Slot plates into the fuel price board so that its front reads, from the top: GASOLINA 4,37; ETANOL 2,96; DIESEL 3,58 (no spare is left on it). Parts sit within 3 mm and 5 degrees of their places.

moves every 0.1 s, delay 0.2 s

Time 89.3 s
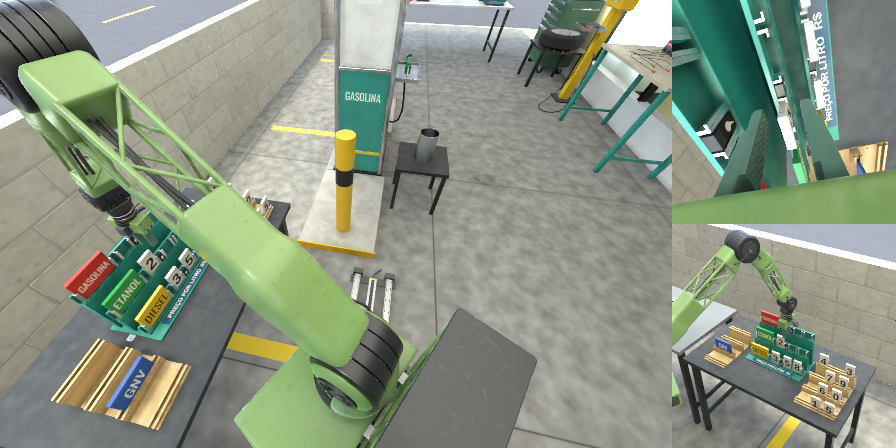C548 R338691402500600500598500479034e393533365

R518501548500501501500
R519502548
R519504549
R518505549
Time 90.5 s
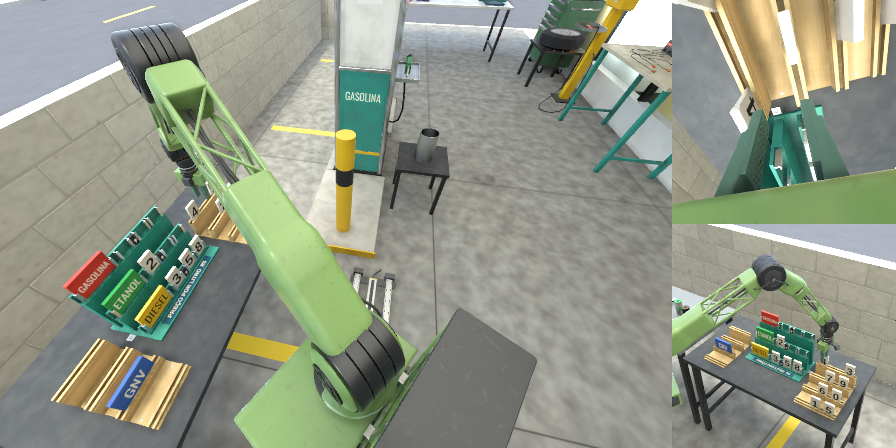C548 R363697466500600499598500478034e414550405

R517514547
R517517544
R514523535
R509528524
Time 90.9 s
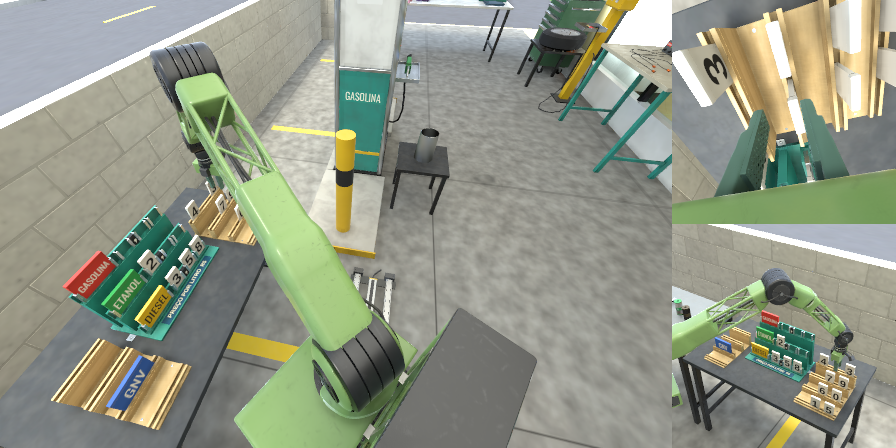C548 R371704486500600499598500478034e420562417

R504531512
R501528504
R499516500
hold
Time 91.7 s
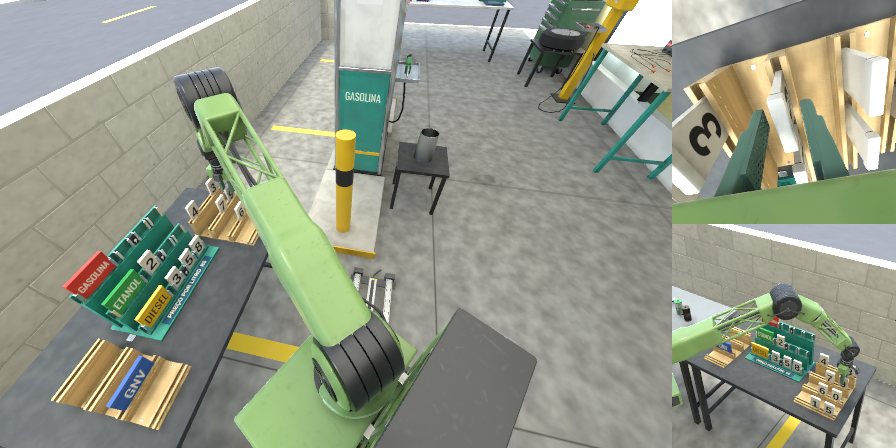C548 R373718493500600499598500478034e420575423

R500499500500500500473
hold
hold
hold
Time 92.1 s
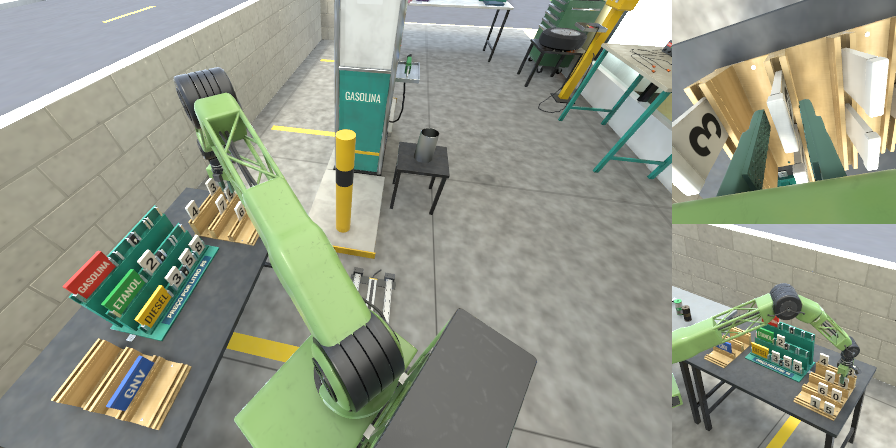C548 R373717493500600499598500478021e420575423

hold
hold
R500492500
R500478500
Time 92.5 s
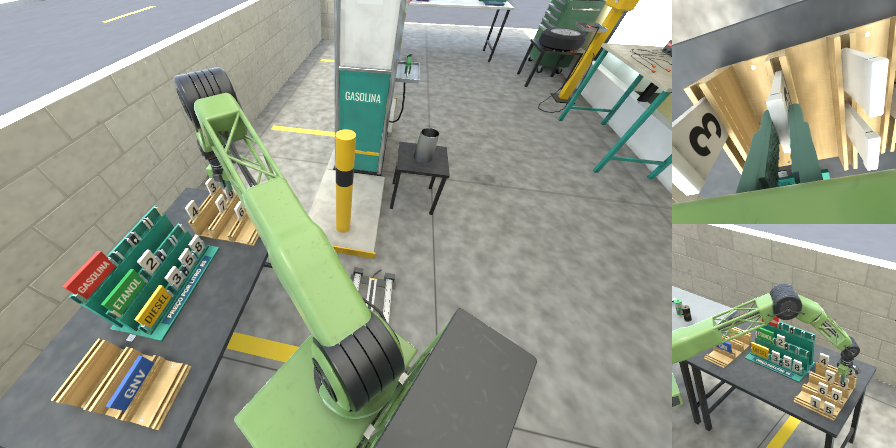C548 R373717493500600499598500478012e420575423

R500463500
R500453499
R496453491
R490461478
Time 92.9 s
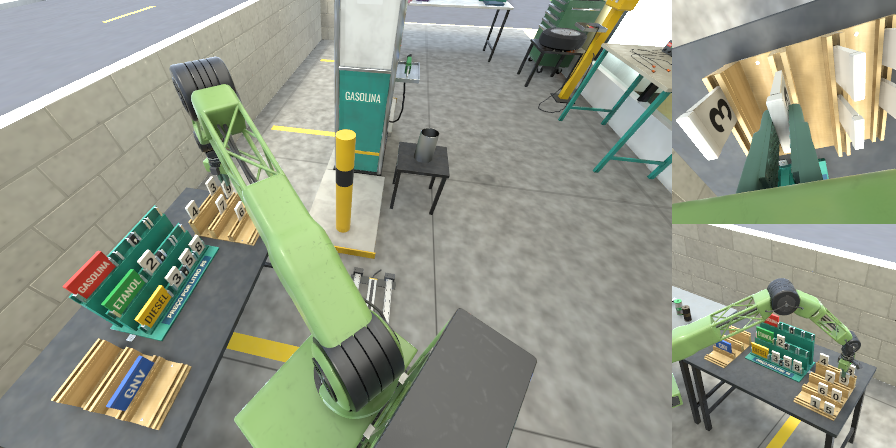C548 R373703493500600500598500478012e422565420

R485471465
R483479457
R481485453
R479490451
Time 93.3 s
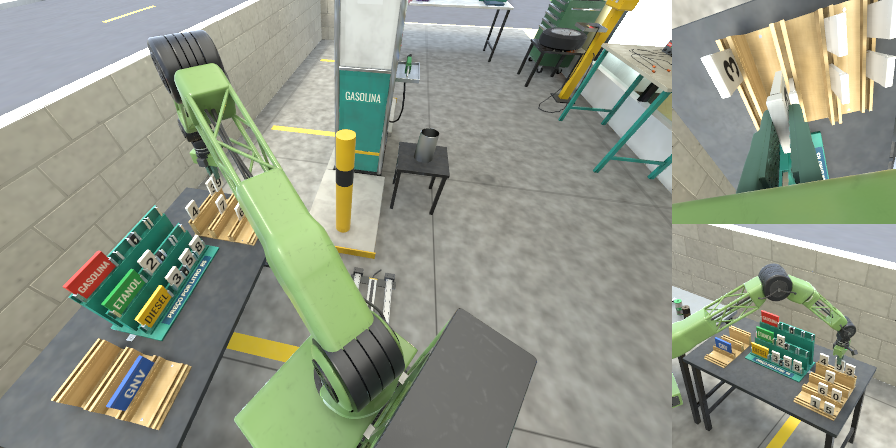C548 R367689479500600500598500478012e420550409

R479493451
R480494451
R480496451
R479497450
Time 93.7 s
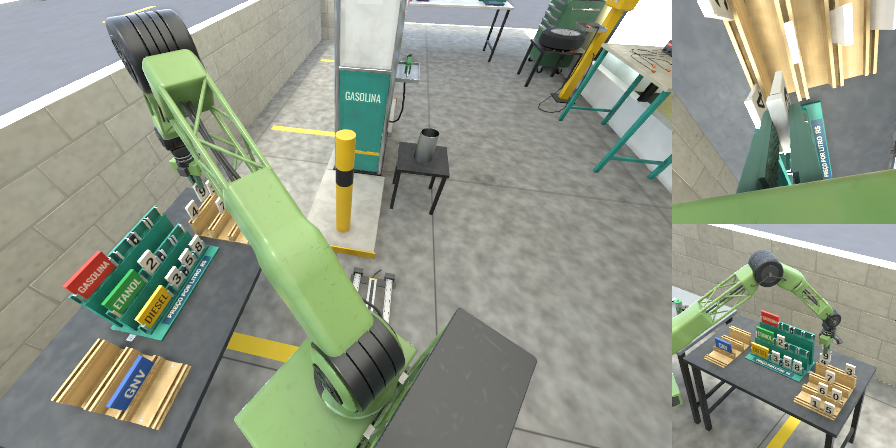C548 R358685458500600500598500478012e413541396

R479499450
R479500450
R479502451
R480504451
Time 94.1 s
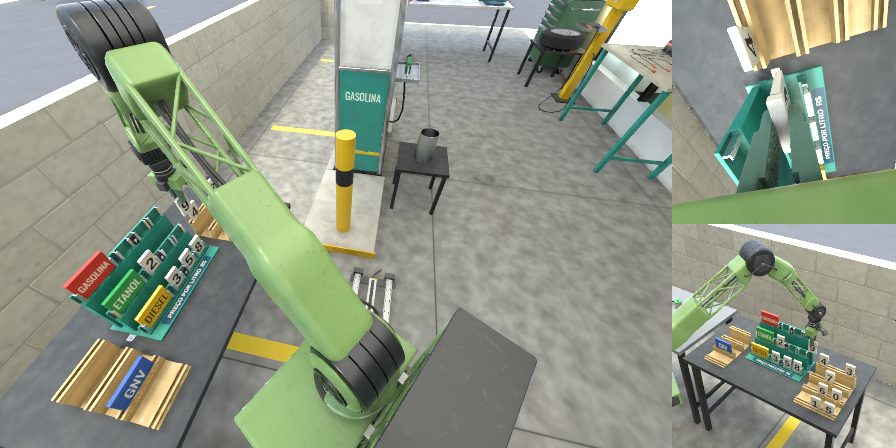C548 R348685435500600500598500478012e405535383

R480505452
R480507453
R483511461
R490514475
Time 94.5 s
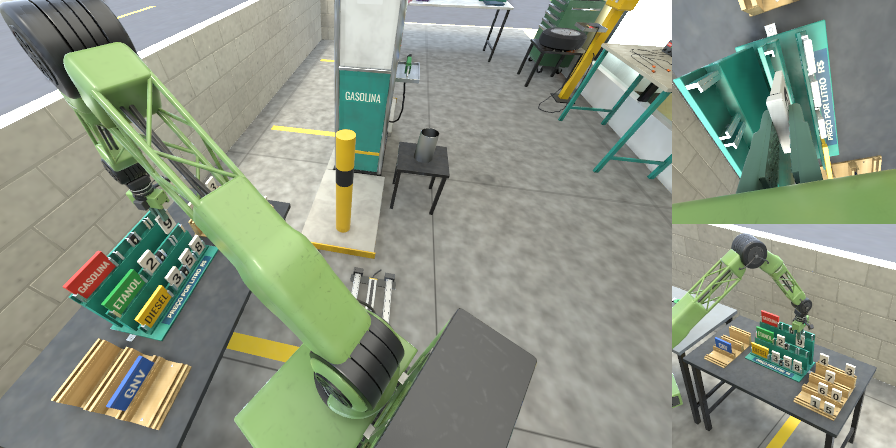C548 R339687414500600500598500478012e397533371

R495512488
R498506496
hold
hold
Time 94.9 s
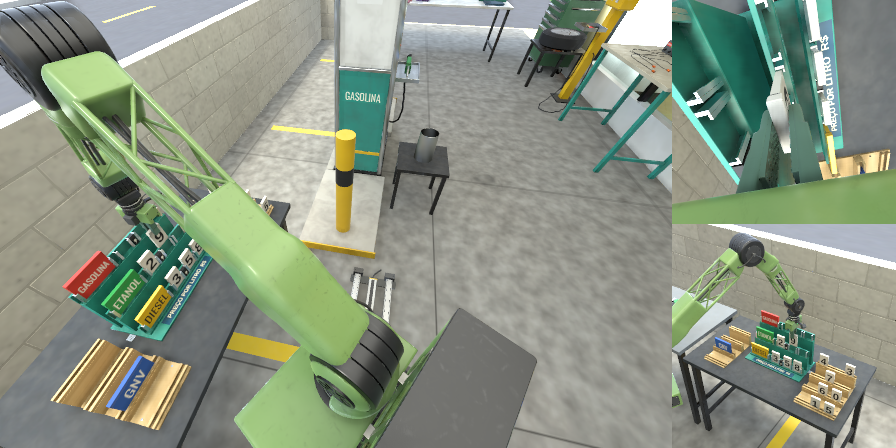C548 R336692407500600500598500478012e393535368

R500500500
R500501500
hold
R501503500500499500500
R500506500
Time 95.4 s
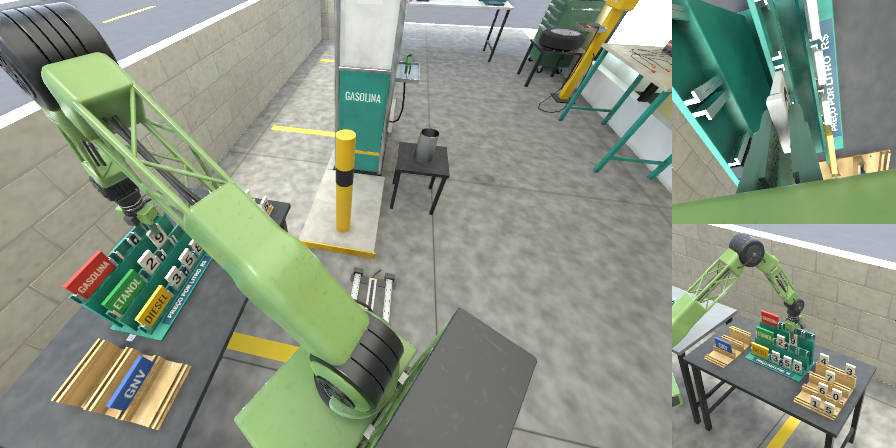C548 R336692407500600500598500478012e393535368

R500510500
R500514500
R500517500
R500519500
